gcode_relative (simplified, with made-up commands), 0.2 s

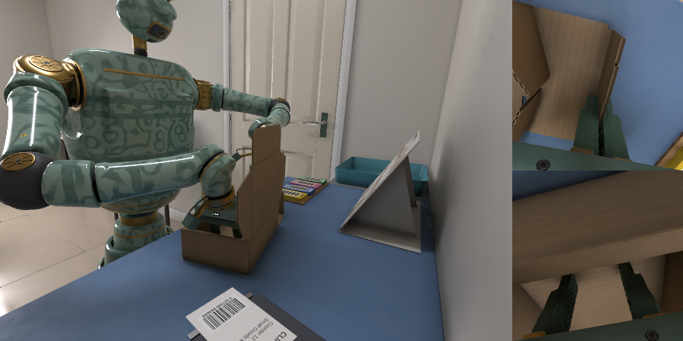R 482 -55 17, -8 31 -95, -97 -26 0, 44. L 424 174 47, 0 -1 -100, -26 97 -1, 2. Base. Camera 841 -467 328, -55 80 -24, 82 57 2

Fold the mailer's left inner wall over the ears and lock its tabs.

T1 G91 G1 X0.0 Y0.0 Z0.0 A0.0 B0.0 C0.0 S44.4
T2 G91 G1 X1.5 Y-4.7 Z20.7 A0.0 B0.0 C0.0 S0.0
